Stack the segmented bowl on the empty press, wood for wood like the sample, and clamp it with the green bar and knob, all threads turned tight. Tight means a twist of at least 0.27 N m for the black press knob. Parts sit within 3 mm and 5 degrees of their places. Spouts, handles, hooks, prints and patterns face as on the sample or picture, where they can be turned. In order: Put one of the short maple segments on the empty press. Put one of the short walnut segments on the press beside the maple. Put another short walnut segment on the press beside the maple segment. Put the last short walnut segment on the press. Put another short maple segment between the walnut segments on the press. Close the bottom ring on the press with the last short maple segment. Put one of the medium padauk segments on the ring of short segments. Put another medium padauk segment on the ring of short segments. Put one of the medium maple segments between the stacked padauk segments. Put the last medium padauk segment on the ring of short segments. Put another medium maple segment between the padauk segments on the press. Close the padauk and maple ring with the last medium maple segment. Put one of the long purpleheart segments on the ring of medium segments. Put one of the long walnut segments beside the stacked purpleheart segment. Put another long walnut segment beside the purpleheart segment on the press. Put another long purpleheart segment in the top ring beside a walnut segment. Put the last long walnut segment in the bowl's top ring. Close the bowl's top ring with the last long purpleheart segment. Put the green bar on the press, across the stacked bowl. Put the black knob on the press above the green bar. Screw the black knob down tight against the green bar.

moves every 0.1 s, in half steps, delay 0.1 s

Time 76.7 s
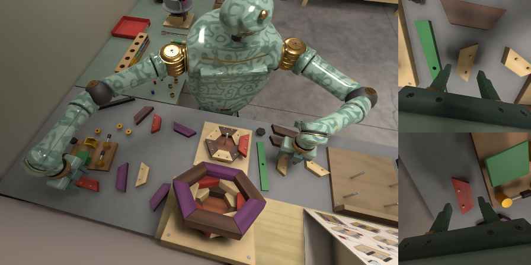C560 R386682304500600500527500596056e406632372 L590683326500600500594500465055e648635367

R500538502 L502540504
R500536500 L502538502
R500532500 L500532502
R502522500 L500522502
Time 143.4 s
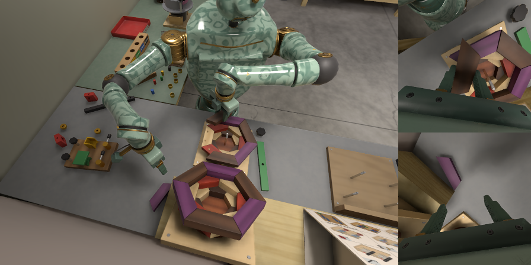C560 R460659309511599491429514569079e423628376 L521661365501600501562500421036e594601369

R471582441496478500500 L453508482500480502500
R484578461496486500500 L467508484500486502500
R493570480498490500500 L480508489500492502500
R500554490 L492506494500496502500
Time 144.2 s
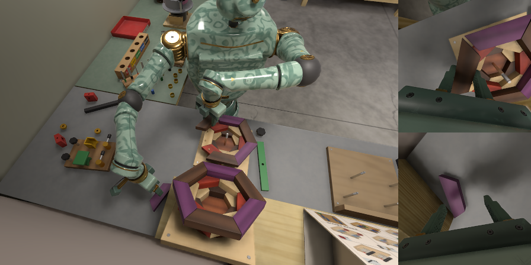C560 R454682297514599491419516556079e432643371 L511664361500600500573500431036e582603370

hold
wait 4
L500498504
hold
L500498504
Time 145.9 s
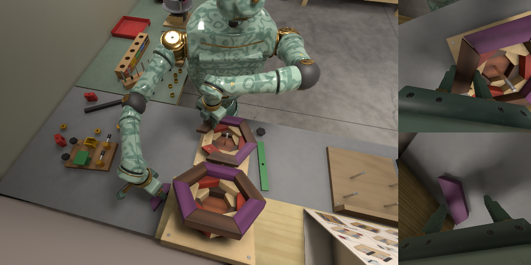C560 R457689295514599491419516556079e435647370 L512670360499600499573500432036e583606368

R502508500500500500480 L502508502
R500502500 L500510500
R498502502500500502479 L502514500
R496500504502500504500 L502516500
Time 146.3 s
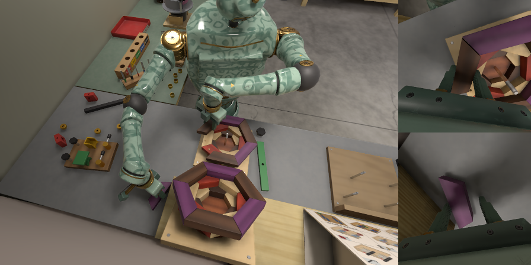C560 R457692295513599491419516556059e436648370 L512671360499600499573500432036e583607368

R494500506506500508500 L502520498
R490500508507500512500 L502520496
R486502509509500516500 L504522496
R486502507509500514500 L504526496
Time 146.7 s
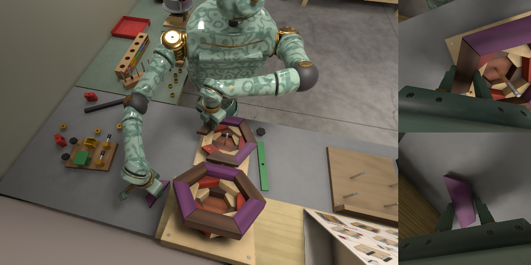C560 R456692296508600494418510556044e437647370 L512673360500600499574500432036e583608368

R490502506508500510500 L504528496
hold
R498500498502500502500
hold
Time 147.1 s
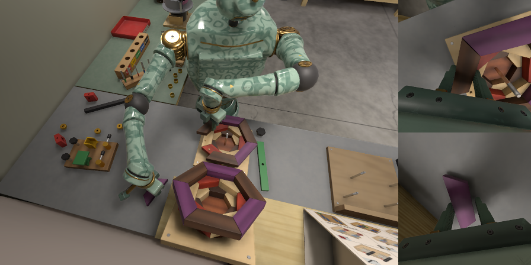C560 R453692298500600499418501557044e439646369 L512673360500600499574499432036e583608368

R500500498502500500460
R502502498500500500460
R500502498500500500461
R500502498
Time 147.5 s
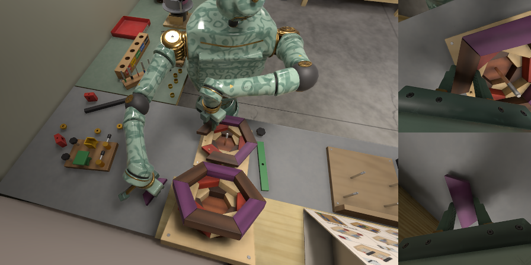C560 R453692298500600500418500557037e439646368 L512673360500600499574499432036e583608368

hold
hold
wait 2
R502504494
hold
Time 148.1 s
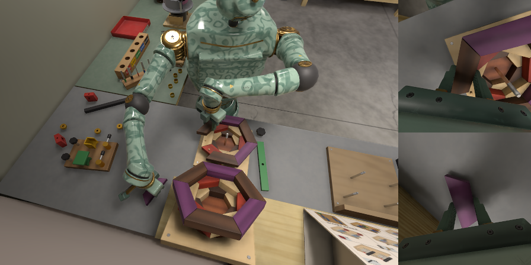C560 R453692298500600500418500557036e439646368 L512673360500600498574499432036e583608368

hold
R500506496 L504514496500500502513
L504502496
L502496496502500502500
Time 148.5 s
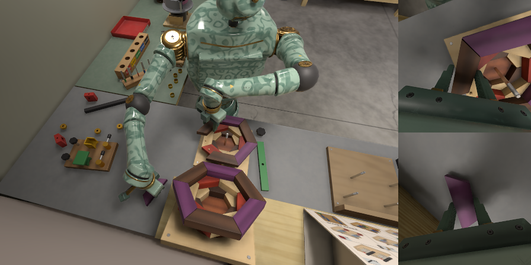C560 R454692298500600500418500557036e440645368 L512674360500600498574499432049e583608368

L500488500
L504482502
L514470503500496500500
L544456502500486500500
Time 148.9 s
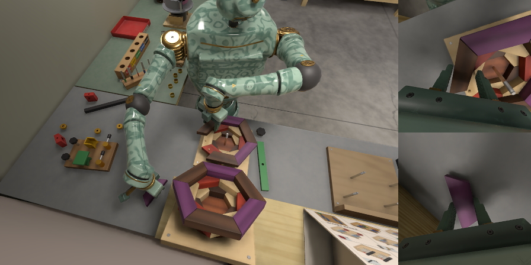C560 R454692297500600500418500557036e440645368 L513670360499600499574500433049e584607368

L574448497500478500497
L599452485500472500500
L610460469502468498500
L612468455502466498500
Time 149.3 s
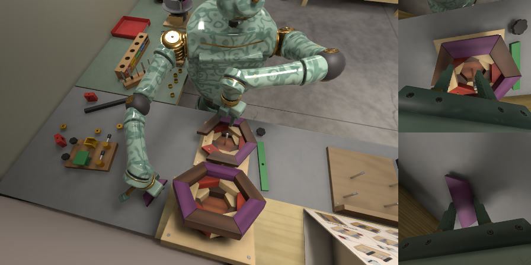C560 R454692297500600500418500557036e440645368 L530660358499600498584500446046e598599371

L611476445502466498500
L607488435502466498500
L602500425502466498500
L590520418500466498500
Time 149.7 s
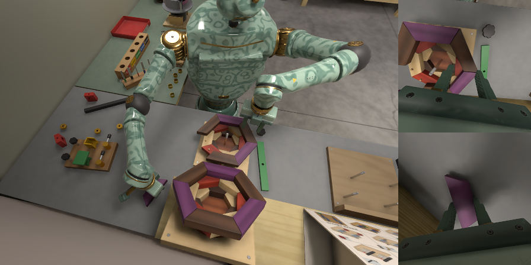C560 R454692297500600500418500557036e440645368 L554656346499600500595501469046e617596376

L576542415500470498500
L551564426500476500500
L531580443500482500500
L516580465498488498500
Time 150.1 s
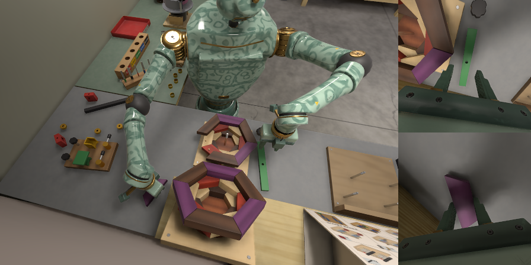C560 R454692297500600500418500557036e440645368 L568666329499600501599501489046e623604375

L505572480498494498500
L498554490
L498536496
L500520500
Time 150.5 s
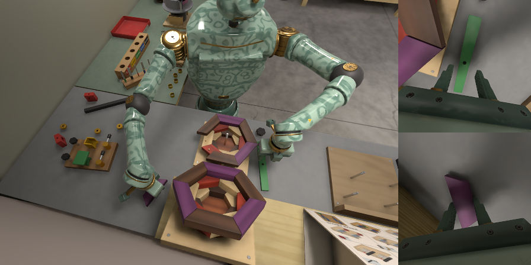C560 R454692297500600500418500557036e440645368 L569680326500600500600500493046e622613372

L500510500500498500500
hold
hold
hold
R500490502
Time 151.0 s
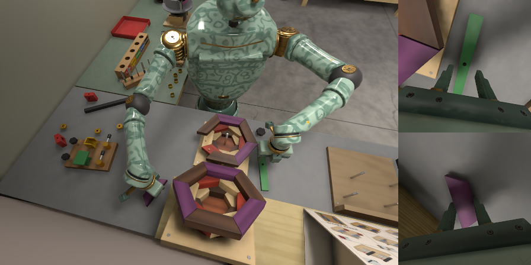C560 R454692297500600500418500557036e440645368 L569682325500600500600500494046e622614372

R500472504500502500500
R500438510500510500500 L500498502
R503412522500522500500
R510406539500538500500
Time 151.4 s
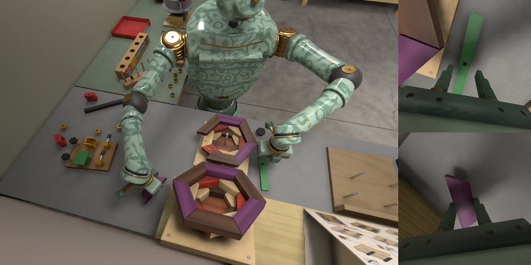C560 R454683299500600500421500561036e438643368 L569682325500600500600500494046e622614372

R518414551500552500500
R527432557502560500500
R535448562502564500500
R541462560502568498500
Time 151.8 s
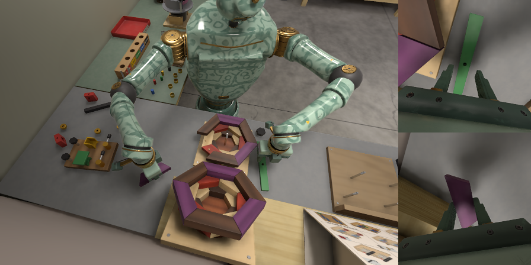C560 R458667309499600499450500587036e429633372 L569682325500600500600500494046e622614372

R545472558502568498500
R551478556502568500500
R556482555502568500500
R558486551500570498500
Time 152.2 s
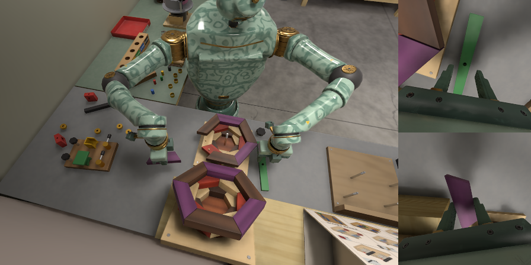C560 R469661321499600500498500600036e424625375 L569682325500600500600500494046e622614372

R560490549500570498500
R562494545500568500500
R566496541502568500500
R568498537500568498500
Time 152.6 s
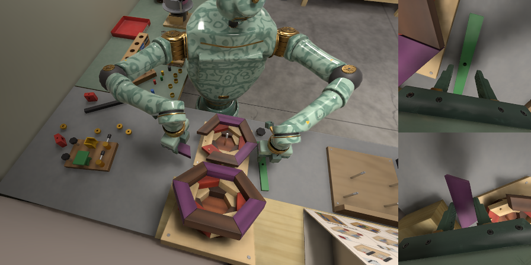C560 R482660331499600500548501588036e425617375 L569682325500600500600500494046e622614372

R569500533500566498500
R565504527500562500500
R559506519500556500500
R552506510500548498500
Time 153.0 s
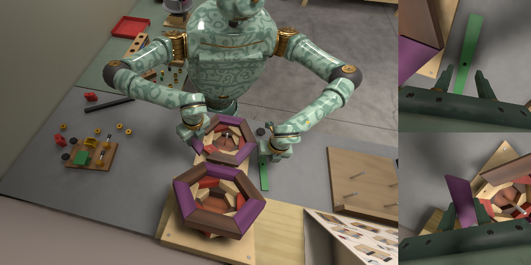C560 R496661337499600500583501556036e432610372 L569682325500600500600500494046e622614372

R542506506500538498500
R530508503500528500500
R518506499500520500500
R508504498
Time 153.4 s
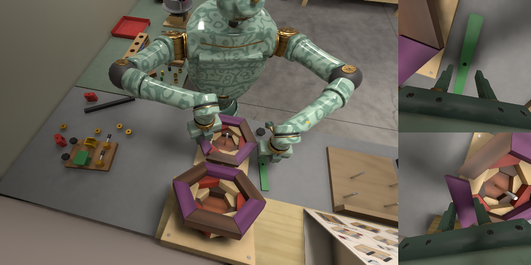C560 R504662338500600500595500532036e439607369 L569682325500600500600500494046e622614372

R504502500500504500500
hold
hold
hold
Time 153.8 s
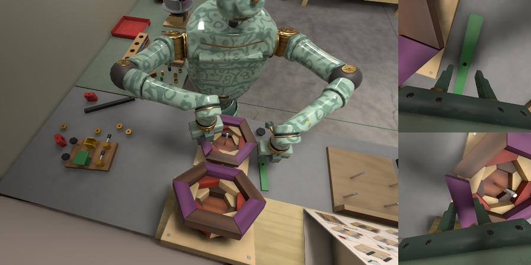C560 R505663337500600500596500529036e440607369 L569682325500600500600500494046e622614372

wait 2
R498496504
R498494506
hold
R500498502
hold
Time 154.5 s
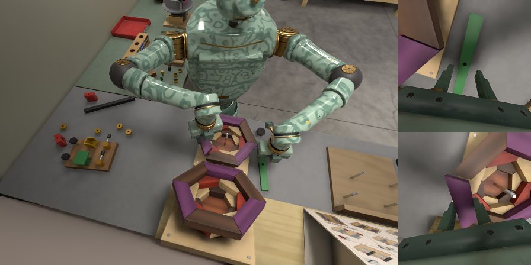C560 R505662338500600500596500529036e440606369 L569682325500600500600500494046e622614372

hold
R502506500498500498500 L500506500
R504516498 L500518500
R504522498 L500530500500498502500
R504522500 L500538500
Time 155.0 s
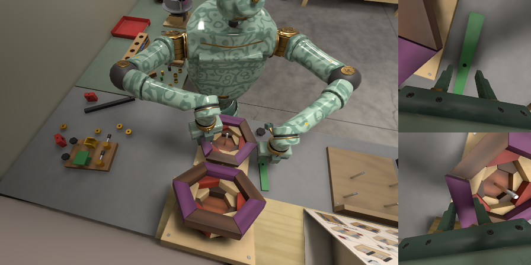C560 R505665338500600500596500529036e440608369 L569685325500600500600500494046e622615371

R504518502 L502540500
R502512504 L500534500
R502510502 L500526502
R502508502 L500516502498500500460
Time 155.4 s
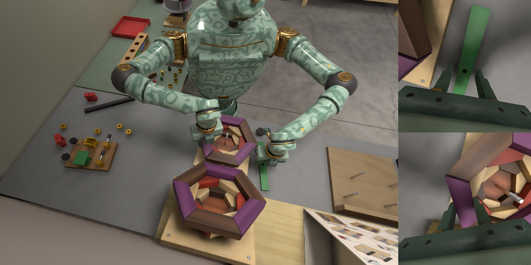C560 R506669338500600500596500529036e440610368 L569693325500600500600500495046e622620371

R502508502 L500508502498500500460
R500510502 L500500502500500500460
R502516502 L500498500
R502520502
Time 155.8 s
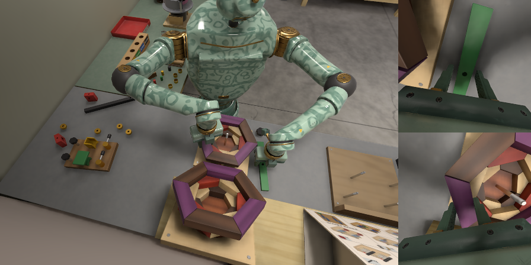C560 R506670338500600499596500529036e440611368 L569694325500600500600500495046e622622371

R504520502 L500500500500500500460
R504522502
R504524504
R504528504500500500500
hold
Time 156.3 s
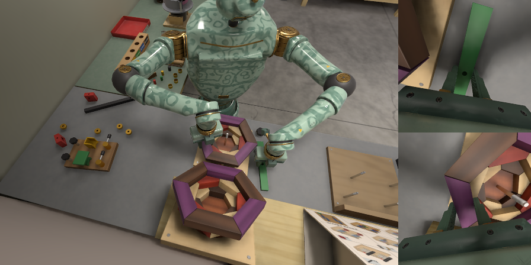C560 R506671338501600499596500529036e440612367 L569694325500600500600500495029e622622371

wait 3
L502500496
hold
hold
R506526504500500500513 L502498498
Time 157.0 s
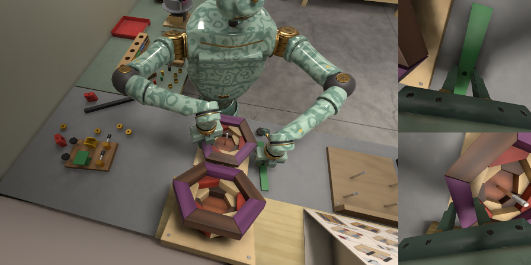C560 R506671338501600499596499529036e440612367 L569694325500600500600500495029e622622371

R506514502 L502486498
R506502502 L502466498
R500482502 L500430502
R498484504 L498400504
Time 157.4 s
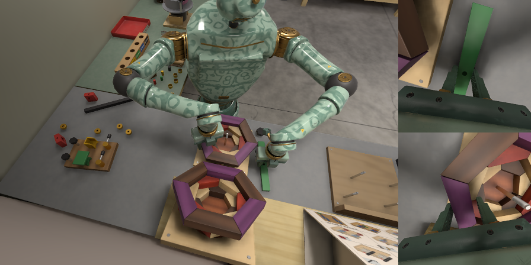C560 R507673337501600500596499529049e441613367 L570692324500600500600500495029e623620371

R498484502 L496384504500502500500
R498478498 L490380504500510498500
R490460498 L471392511500530498500
R476444495500498500500 L451412518500550500500
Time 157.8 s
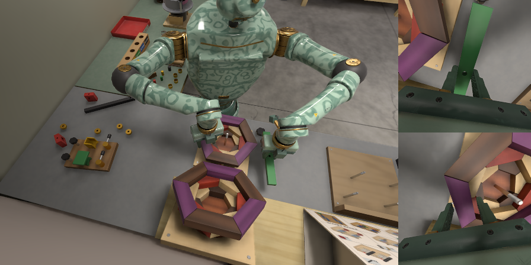C560 R506669338501600499596499529049e440610368 L569668325500600500600500492029e622607373

R455448488500496502500 L439440523500562500500
R439460481500494502500 L435464525500568500500
R427476477502494500500 L431480525500570500500
R421486476502494500500 L429488525500570500500
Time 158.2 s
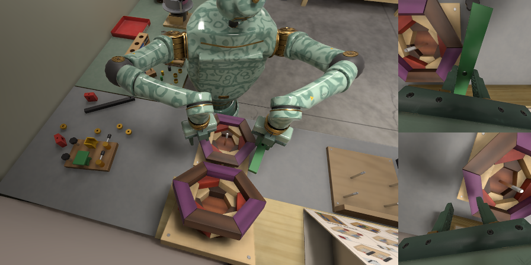C560 R499659336500600499595500531049e435606372 L559655329500600500590500456029e615602372

R421496476500494500500 L429496525500570500500
R421502476500494502500 L431500525500570500500
R421506476500494502500 L431502525500568500500
R423508476500494502500 L433504525500568500500
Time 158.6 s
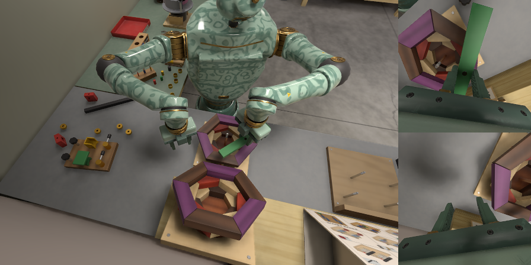C560 R480657330501600500593499536049e426608377 L541653334500600500549500413029e604605369

R427510479500494502500 L439508525498564500500
R435512481500496500500 L445508521498560500500
R447512484500496500500 L455508516500550500500
R457512488 L467508513500540500500
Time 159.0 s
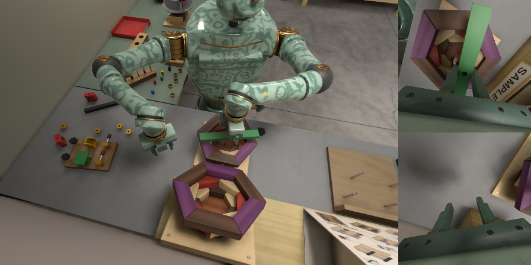C560 R465659325501600500592499540049e420612381 L528655339500600500503500400029e593610367

R472512493500498502500 L480508509500528502500
R484510497500498502500 L488508507500520502500
R492506498
R498504500 L498502502500504500500
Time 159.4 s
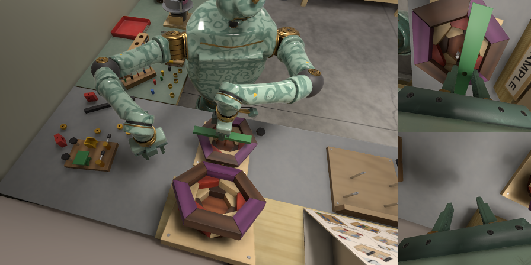C560 R458662323500600501591500542049e418615382 L522657341500600500479500402029e589614366

hold
hold
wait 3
L500498504
hold
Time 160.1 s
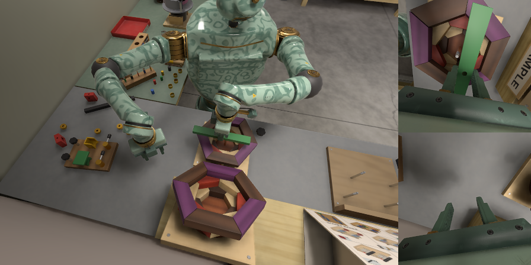C560 R457662323500600500591500542049e418615382 L522657341500600500477500403029e589614366

hold
hold
L514498509498498498500
L525500517
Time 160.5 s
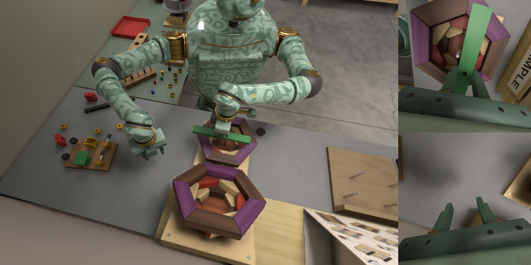C560 R457662323500600500591500542049e418615382 L522657341500600500477500403029e589614366

L529500519500498500500
L527502515
L518504511
L508506506
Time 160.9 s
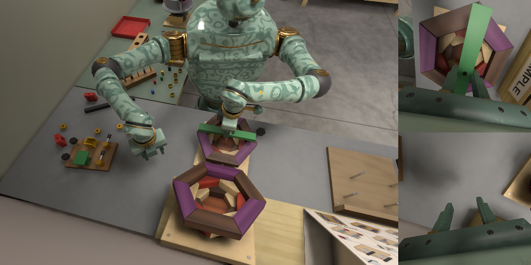C560 R457662323500600500591500542049e418615382 L528658345500600499479499402029e595614366

L502506502
L500506502
L500508502
L500508502
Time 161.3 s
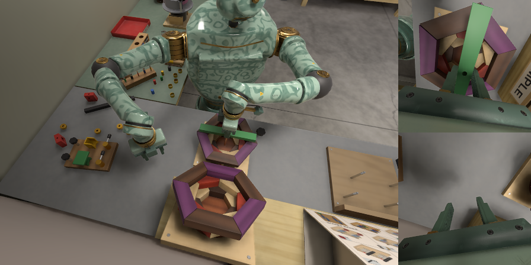C560 R457662323500600500591500542049e418615382 L529660345500600500479500402029e597615366

hold
L500500500
hold
hold
L500508502
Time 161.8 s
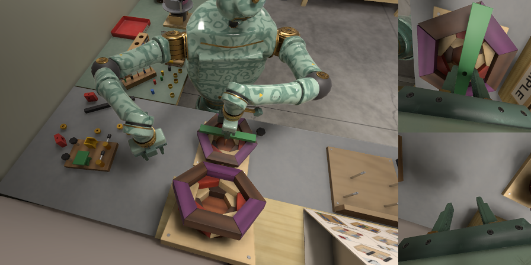C560 R457662323500600500591500542049e418615382 L529661345500600500479500402029e597616366

L500518502e502520498
L500522502e504524498
L500520502e502520498
L500516502
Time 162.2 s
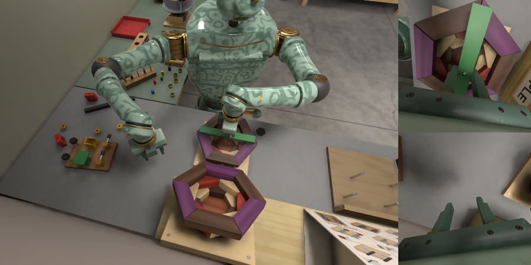C560 R457662323500600500591500542049e418615382 L529665345500600500479500402029e597619365

L500512500
hold
L500500502
hold
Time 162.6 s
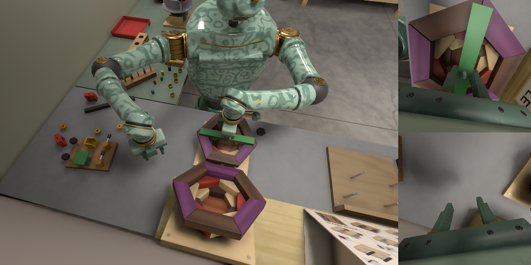C560 R457662323500600500591500542049e418615382 L529668345500600500479500402029e597621365

hold
R504486502500496500500 L500500502498500500512
R514474507500492500500 L500498502
R541466516498484500500
R571464527500474500508 L502494500
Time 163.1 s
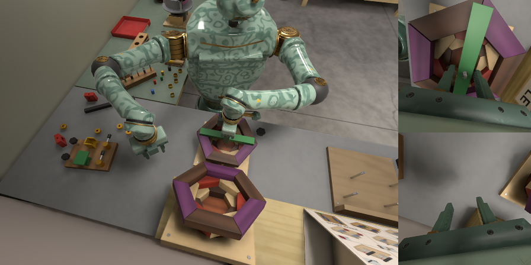C560 R460659324500600500589500546049e418614382 L529667345500600499479499402041e597621365

R593472534500468500500 L506482500500498500500
R602480539500466500500 L516470497500496500500
R606488541500466498500 L549464484500490500500
R608492541500468498500e550494466 L583466472500482500500
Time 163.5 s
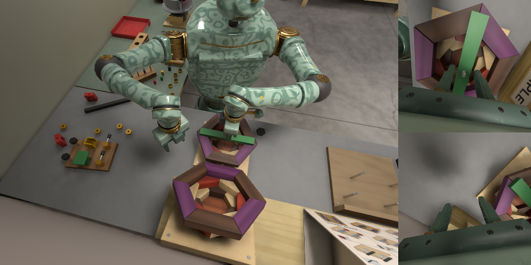C560 R480654331499600500576501566057e425609378 L531663344500600499481499402041e598619365

R610496541500468500500 L608474463500478500500
R610498541502468500500 L618484459502478500500
R608500541502468498500 L622490460502478500500
R606502541500468498500 L622494460500478498500
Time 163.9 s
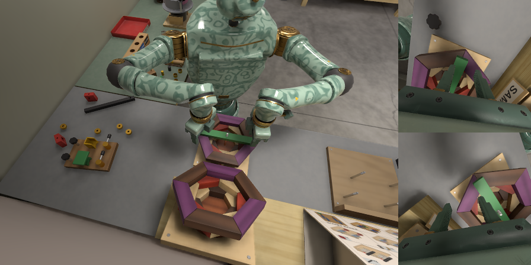C560 R504653339499600500558500582057e437607370 L555658336500600500497500400041e615615369

R606504541500470498500 L622496458500478498500e571512529
R608506541500470498500 L622498458500478500500
R608510539500470498500 L624502458500478500500
R606512539500470498500 L622502458498480498500
